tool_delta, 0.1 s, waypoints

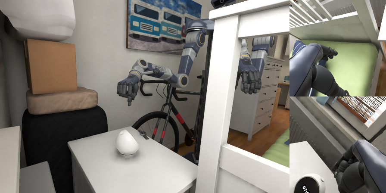R -61 153 633, -4 94 -34, -36 -33 -87, 0, tips 21 45 81, 17 48 124, 6 44 75, -10 40 67, -22 39 60. L 447 81 690, 0 100 0, 12 0 99, 96, tips 15 12 123, 21 -106 124, 4 -106 125, -13 -107 122, -28 -104 102. Camera 1043, 1 19 98, 100 -4 0

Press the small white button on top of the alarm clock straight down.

R501499496500500499501t501501500i500501501m500500500r500500501l500500500 L500500500500500500500
